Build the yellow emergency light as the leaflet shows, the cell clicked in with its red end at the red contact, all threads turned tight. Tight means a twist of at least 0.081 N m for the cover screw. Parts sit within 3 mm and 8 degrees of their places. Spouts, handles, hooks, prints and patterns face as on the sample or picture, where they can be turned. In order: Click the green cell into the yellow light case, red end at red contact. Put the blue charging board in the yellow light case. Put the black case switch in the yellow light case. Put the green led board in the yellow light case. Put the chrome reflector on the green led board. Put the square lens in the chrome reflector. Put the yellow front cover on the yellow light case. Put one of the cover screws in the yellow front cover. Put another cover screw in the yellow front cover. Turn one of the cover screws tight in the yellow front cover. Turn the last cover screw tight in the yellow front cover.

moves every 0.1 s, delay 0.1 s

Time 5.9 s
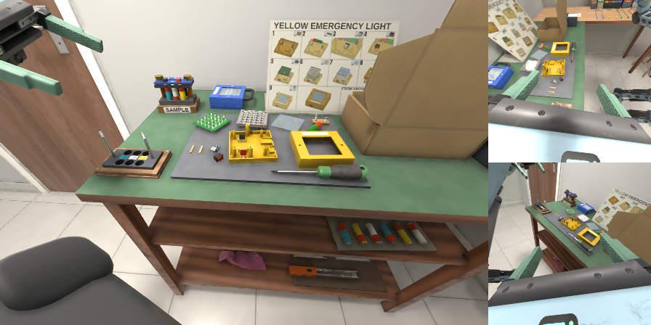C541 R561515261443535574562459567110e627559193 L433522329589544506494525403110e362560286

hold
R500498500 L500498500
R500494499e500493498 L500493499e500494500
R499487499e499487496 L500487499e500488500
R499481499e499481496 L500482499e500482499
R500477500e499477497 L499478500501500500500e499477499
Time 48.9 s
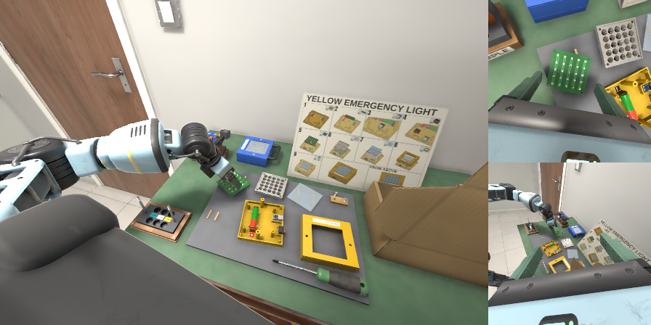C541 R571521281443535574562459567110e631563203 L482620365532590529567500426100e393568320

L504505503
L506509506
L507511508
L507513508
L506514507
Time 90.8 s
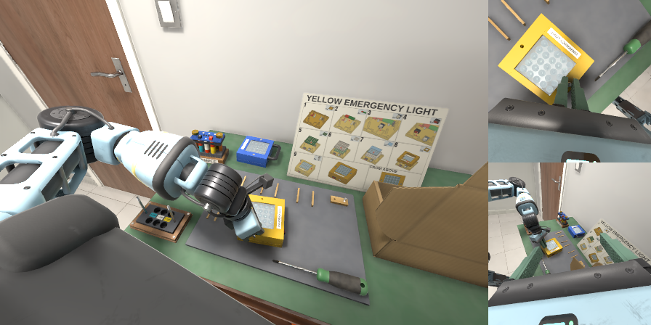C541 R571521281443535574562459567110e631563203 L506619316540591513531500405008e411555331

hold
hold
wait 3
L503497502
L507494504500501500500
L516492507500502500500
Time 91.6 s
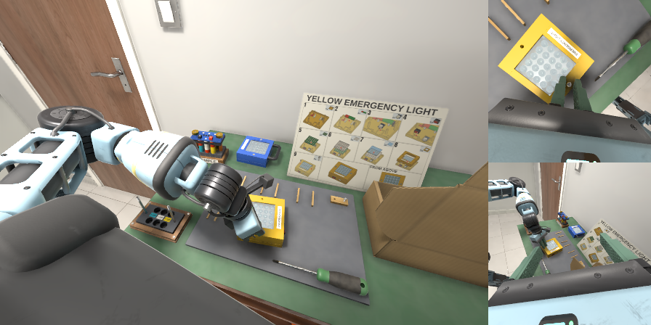C541 R571521281443535574562459567110e631563203 L506619316540591513531500405015e412555331

L526493512500504500500
L539494518500506500500
L548496522500507500500e542495507
L553498525500508500500e546496505
L555500526500508500500e548500503
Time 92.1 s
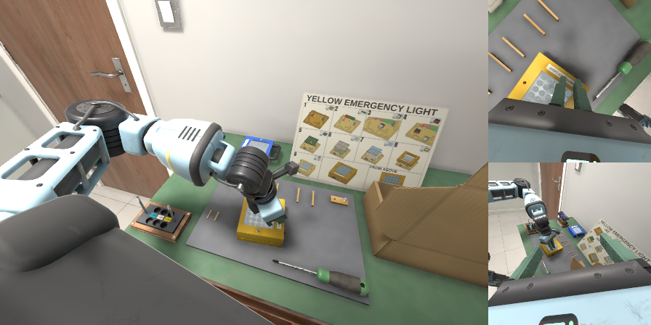C541 R571521281443535574562459567110e631563203 L522616324541591510523500403015e426553334

L555501526500508500500e549504500
L554501526501508500500e550505496
L554499526501508500500
L552501525500508500500
L547504523500507500500
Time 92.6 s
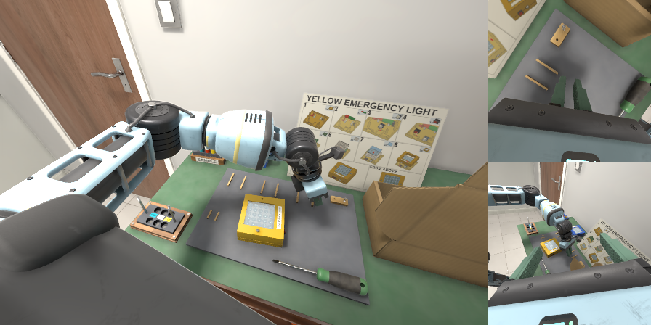C541 R571521281443535574562459567110e631563203 L552615338542591503507500400015e453555333

L542506520501506499500
L532510515501505499500
L522511511501503500500
L511511507
L504509503
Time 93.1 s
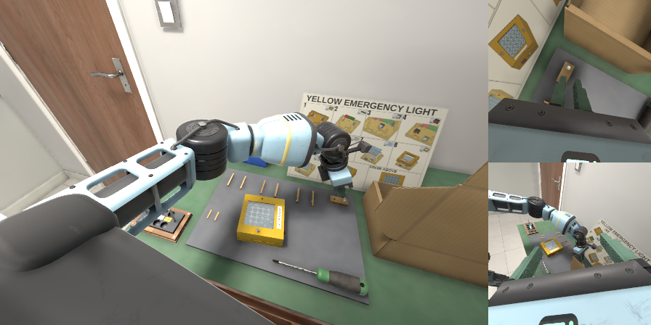C541 R571521281443535574562459567110e631563203 L572619348542591498497500400015e476560324

L500506501
hold
hold
L503502500
L505503500
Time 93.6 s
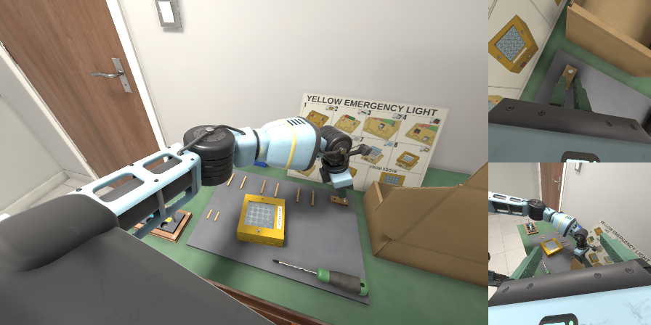C541 R571521281443535574562459567110e631563203 L573621348542591499497500400015e478562323

L509505500
L511506500
L512509499
L510509500
L507509500
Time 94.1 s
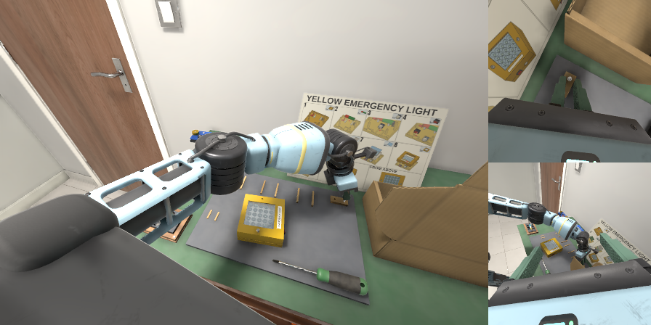C541 R571521281443535574562459567110e631563203 L578624348542591499497500400015e485564318

L503507500
L501505500
L500503501
L500502500500501500500
hold
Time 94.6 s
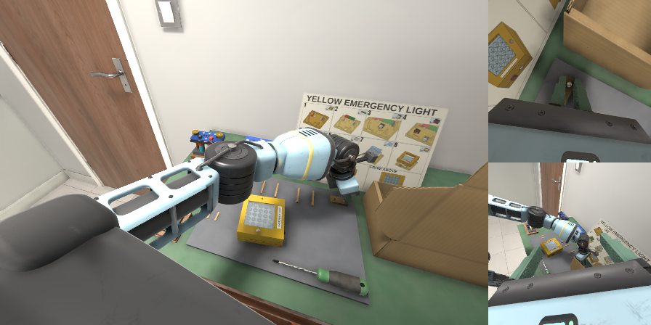C541 R571521281443535574562459567110e631563203 L580628348542591499497500400015e489566315

hold
hold
L500500500500500500493
hold
hold
L501500500500500500497
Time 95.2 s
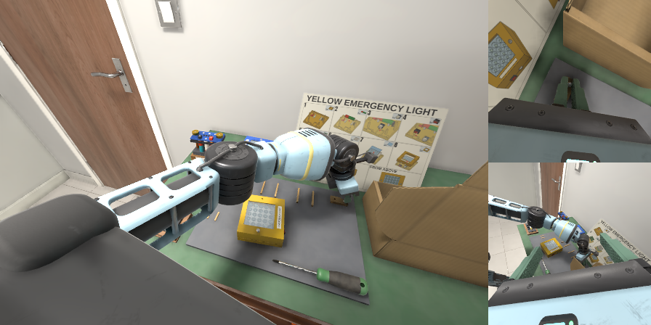C541 R571521281443535574562459567110e631563203 L580628348542591499496500400009e489566315

hold
L500500500
hold
hold
hold
R497507502499500500488 L500495500
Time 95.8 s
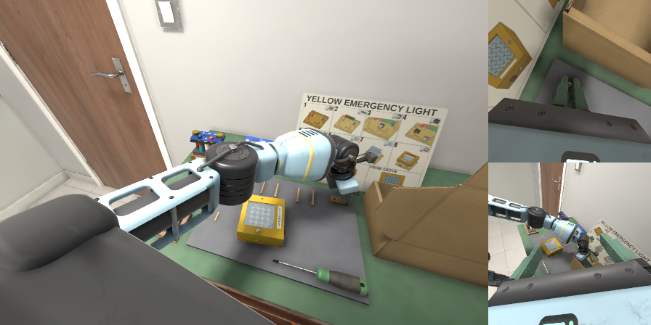C541 R571521281443535574562459567110e631563203 L580628348542591498496500400008e489566315

R493515504498501500476 L500489500
R488526508496501501500 L500481500
R483536511494502501482 L498474500500499500500
R478545513493502501500 L491472500500498500500
R475552515492502501488 L481474500500497500500
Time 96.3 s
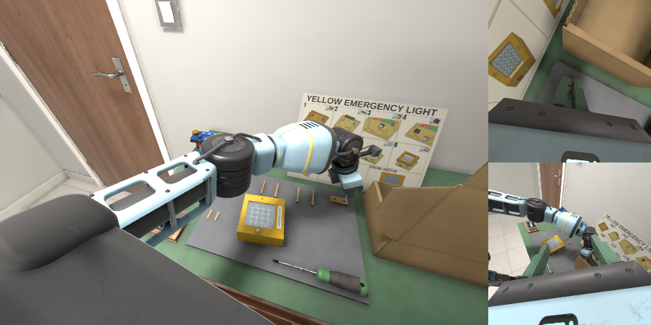C541 R566532284444539573563463568075e631566204 L580621348542591499497500400008e487562318

R474555516492502501500 L468481499499496500500
R474555516492503501489 L457488497499494500500
R474555516491503501500 L447494497500493500500
R474555515491502501488 L442498496500492500500
R474555515491502501500 L439500496499491500500
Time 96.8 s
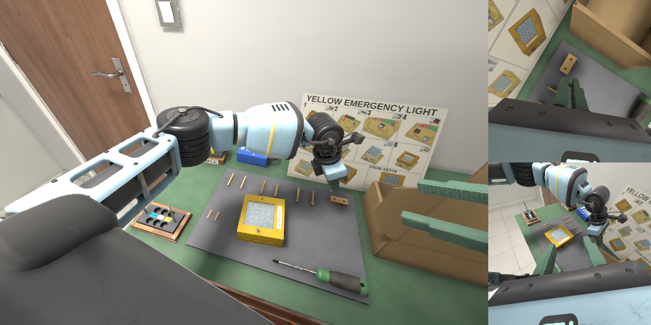C541 R552560292446549569567475570052e626578209 L561611347542591503506501400008e463555331

R474555515492503502488 L439501496499491500500e439492509
R474555515492503502500 L438501496500492500500e439492504
R474555515491503501488 L439501496500492500500e441495499
R474555515491503501500 L443503496499492500500e446498496
R475554514492502501500 L451504497499493500500
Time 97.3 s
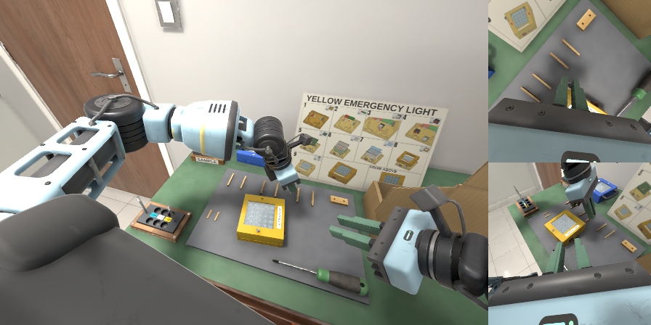C541 R538590300447557562570489570016e616594218 L528611345542590510522501402008e429551335

R478549512493502501500 L462507498499495501500
R481539511494502501500 L475506499500496501500
R487530508495502501500 L487507499
R492520505497501501500 L495506500
R496509502
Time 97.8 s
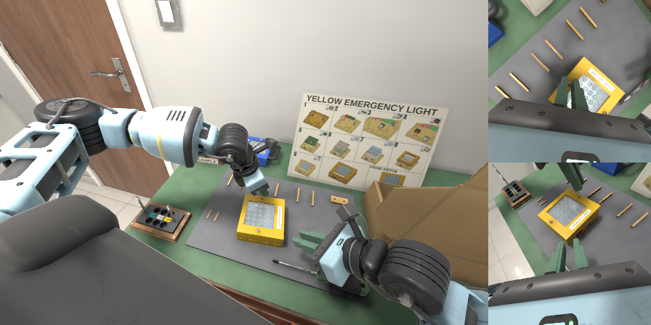C541 R526613306448564557573499568016e605606223 L510614343540591513531500405008e413551331

L500502500
hold
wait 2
L501502500
L501503500
L501504500
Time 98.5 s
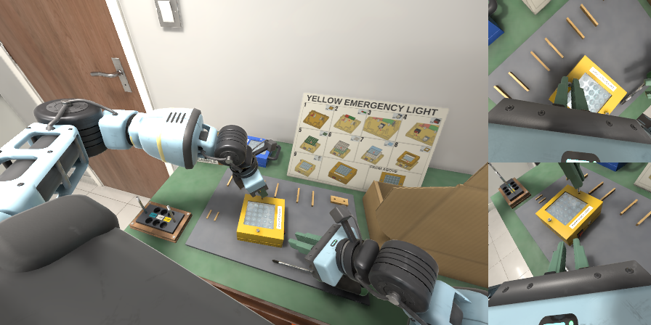C541 R525616307448564556573500568016e603607223 L510615343540591513531500405008e413552331

L500504500
L500504500
L500504500
L500505500
L500506500
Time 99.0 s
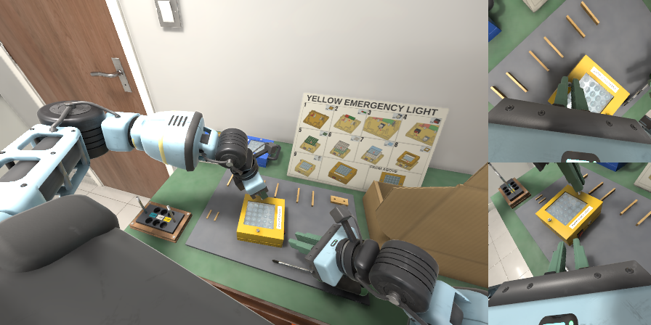C541 R525615307448564556573500568016e603607223 L510617343540591513531500405008e413553331

hold
hold
hold
L500500500500500500508
hold
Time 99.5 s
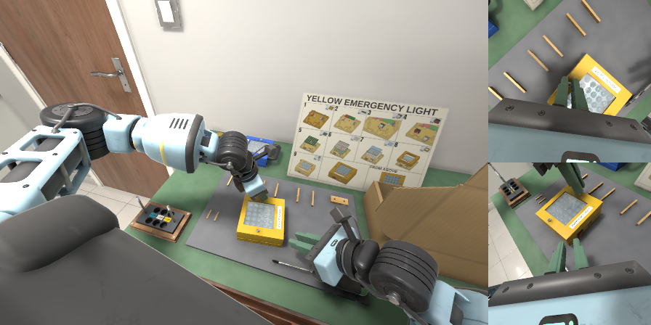C541 R525615307448564556573500568016e603607223 L510619343540591513531500405008e413554331

hold
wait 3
R497501503 L500499500500499500500
R494502506 L500498500500497501500
R490502510 L500497501499491502500
R487503514 L499497502498484502500
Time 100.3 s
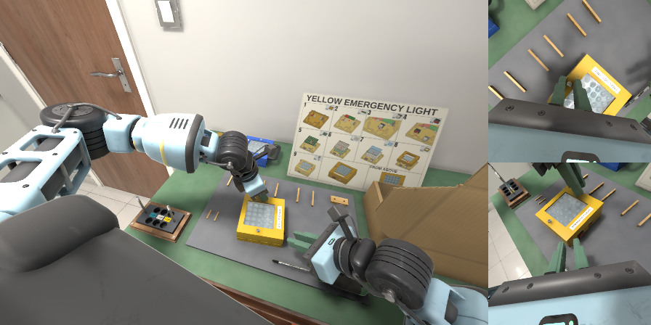C541 R524616308448564556573500568016e602607224 L510618343539591514533500405016e413554332

R486504515 L498498502497475504500e513495503
R487504513 L498499502496467506500
R491504510 L498499501495460506500
R495507506 L497502500493457506500e526499505
R498506502 L497501500492456504500
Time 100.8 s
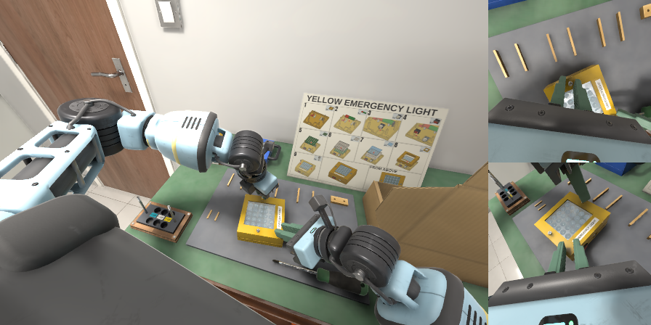C541 R518618315448564556573500568016e596609231 L510618344521595523575499433016e422553334

R499505500 L497501500492455503500
R500503500 L498501498491455502500
R500504500 L499501498491455500500e515502500
L500501498491456499500
L500501498491457497500
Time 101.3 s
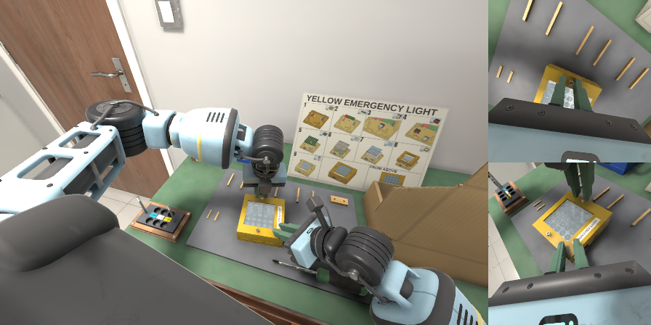C541 R517620316447563557573500568016e595609231 L508618344499599515599499511016e433554335

L500502498492461497500
L501501499494467497500
L501501499496476497500
L501500500498484498500
L501499500499492499500
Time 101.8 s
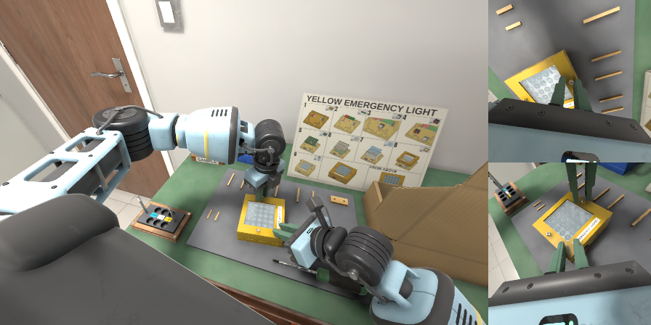C541 R517620316447563557573500568016e595610231 L509619343499600501572500569016e433557335

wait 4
R500505500
hold
hold
hold
R501506499 L500501501
L501503501
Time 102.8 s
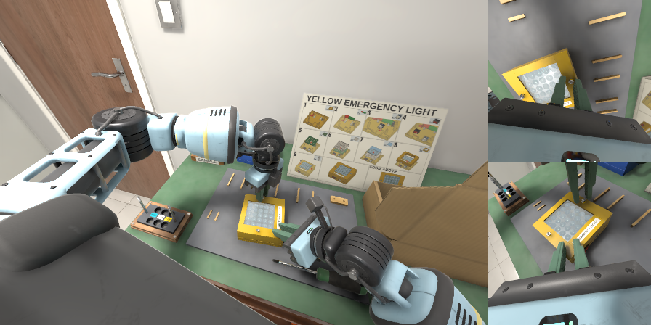C541 R517620316447563557573500568016e595610231 L509619343499600500567500574016e433557335

L501505501
L502505501
L501504501
L501503501
L500502501
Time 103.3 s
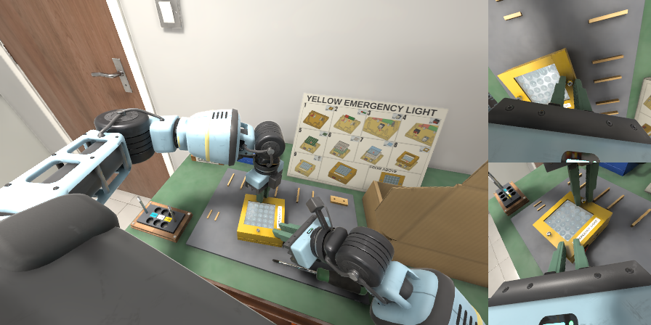C541 R517620316447563557573500568016e595610231 L509621343499600500567501574016e434558335

L500502500
L500502500
L500500500
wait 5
L501500501500500499500
L501499501500504499492
